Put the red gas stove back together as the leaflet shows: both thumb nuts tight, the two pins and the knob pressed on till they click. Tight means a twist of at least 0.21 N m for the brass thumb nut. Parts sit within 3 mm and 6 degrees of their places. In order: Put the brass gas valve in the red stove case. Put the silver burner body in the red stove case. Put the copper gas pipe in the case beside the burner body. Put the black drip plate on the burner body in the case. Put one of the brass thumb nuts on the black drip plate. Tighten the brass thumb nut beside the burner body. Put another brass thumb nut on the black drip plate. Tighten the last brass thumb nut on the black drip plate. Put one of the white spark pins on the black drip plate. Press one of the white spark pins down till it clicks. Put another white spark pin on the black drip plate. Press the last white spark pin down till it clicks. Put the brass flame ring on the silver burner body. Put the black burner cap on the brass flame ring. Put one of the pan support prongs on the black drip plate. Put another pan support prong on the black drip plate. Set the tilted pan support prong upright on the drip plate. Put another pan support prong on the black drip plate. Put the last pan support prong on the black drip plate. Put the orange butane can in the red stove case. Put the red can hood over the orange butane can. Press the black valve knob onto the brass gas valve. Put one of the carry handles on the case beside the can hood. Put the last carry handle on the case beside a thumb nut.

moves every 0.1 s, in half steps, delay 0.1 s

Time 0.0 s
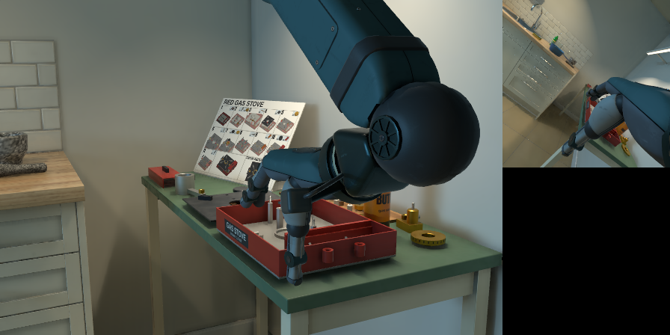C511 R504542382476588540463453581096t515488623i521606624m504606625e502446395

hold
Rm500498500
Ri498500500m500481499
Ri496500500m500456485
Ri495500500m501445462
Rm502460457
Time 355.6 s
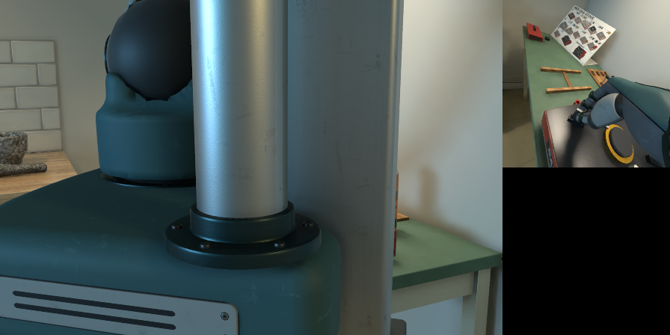C511 R496567532480596518541492591000t516540624i522554625m505555625e491451440

hold
hold
Rt503517494i498488495m500494497
Rt501506499i499496499m500498499
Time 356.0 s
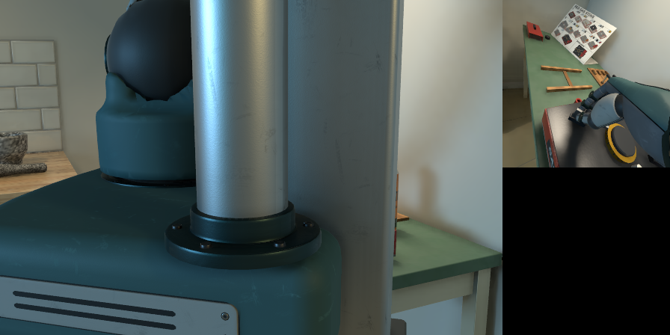C511 R496568532480596518541492591000t516540624i522554625m505555625e491452440

Rt500499500i500501500m500501500
Rt500497500i501503500m500503500
Rt500495500i501505500m500505500
Rt500495500i500506500m500506500
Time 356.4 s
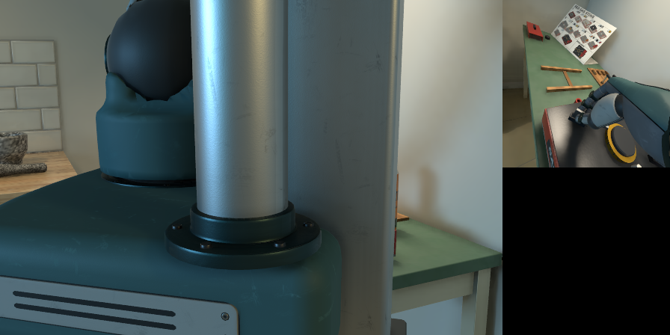C511 R496568532480596518541492591005t516537625i522556626m505557625e491452440

Rt499496500i499504500m499503500
hold
hold
hold
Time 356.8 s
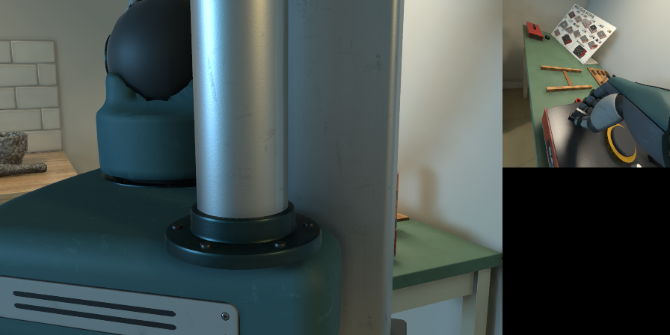C511 R496568532480596518541492591014t515532625i522561626m504561625e491452440

R501498498
R505482497
R508464496501500498500
R508458494
R508464496
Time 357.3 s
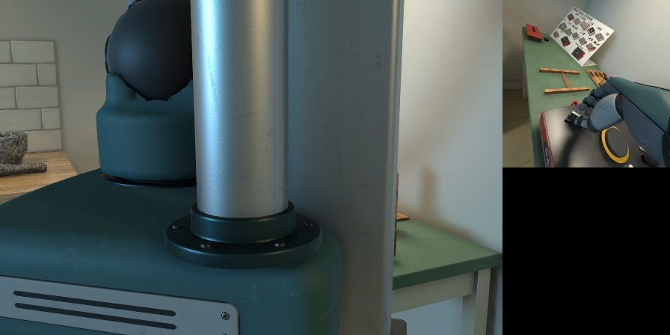C511 R497562531481596518541492591014t515532625i522561626m504561625e491448438

R504480499
R503494499
hold
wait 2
Rt499496501i499506502m500497498
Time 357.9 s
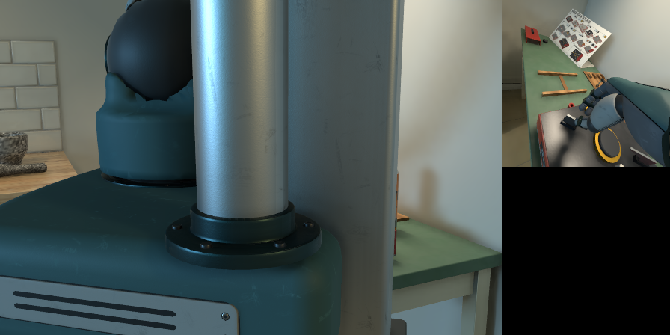C511 R498560531481597518542492591014t515532625i522561626m504561625e491446436

Rt499482502i498521503m501486485
Rt499467501i496535500m502482468
Rt501463497i495536496m502489459
Rt501472496m501498468
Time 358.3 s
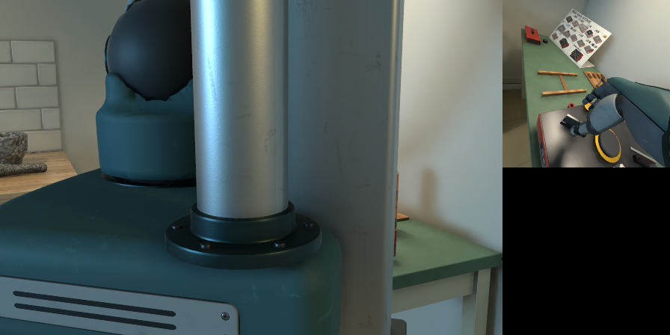C511 R498560531481597518542492591052t515502626i518595627m506543592e491446436

Rm500501483
Ri499503499m500500493
hold
R500496500t500510501i500495501
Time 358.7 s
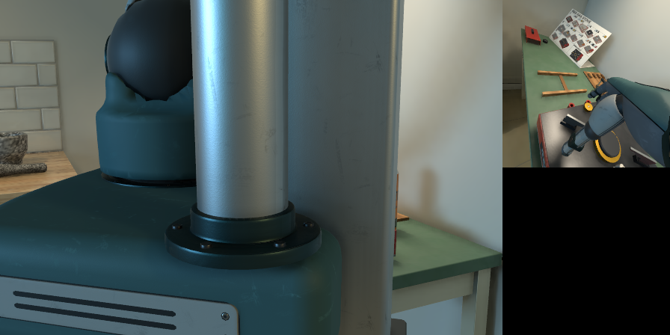C511 R498560531481597518542492591072t515488623i515605624m506544575e491446436

R500476500t500515501i500489501
R502454501t500508501i500492501
R513432498499504502500t500505500i500494500
R528420497501508504500t500504501i500496501
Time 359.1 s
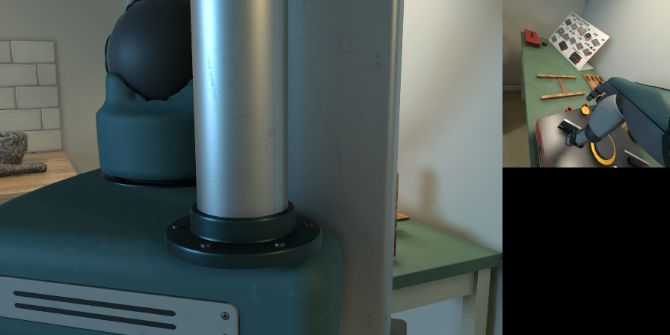C511 R498553531481596518542492590055t515499624i516596625m506544574e491443434

R554432494502516507500t500512500i500489501m500500498
R580454492504524508500t500504500i500495500m500500499
R597478491507528511500t500510500i500489500m500500498
R604492490507530511500t500495500i500504500m500500501
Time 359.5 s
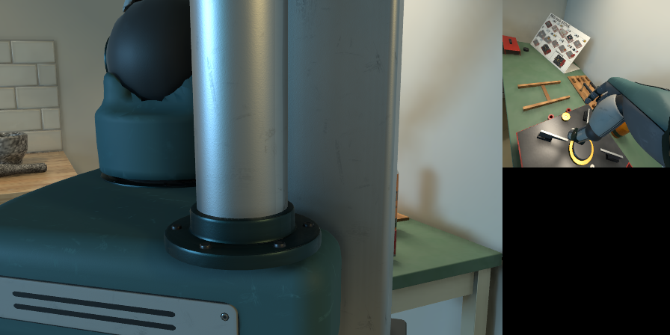C511 R512540530479595523555492583043t515508625i516587626m506544573e494436427

R604500490507530511500
R607502488507530511500i500507499
R607502488508530509500
R607500488508528509500
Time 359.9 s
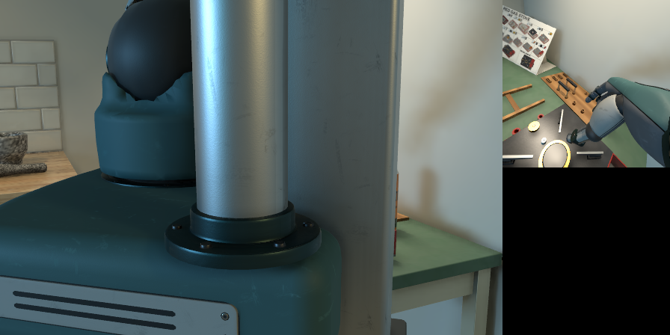C511 R537540528477591535575494566049t515503625i516591625m506544574e505438426

R607500488510528509500
R607500488510528509500
R605502486510528509500
R605502486510526507500
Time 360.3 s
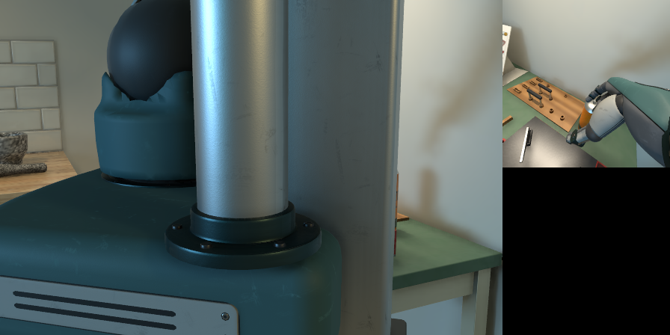C511 R556540527479587544586496551050t516503625i516591625m506544574e511441426

R601504486510526507500
R592508488508522507500
R564520491507514504500
R531530495504508501500
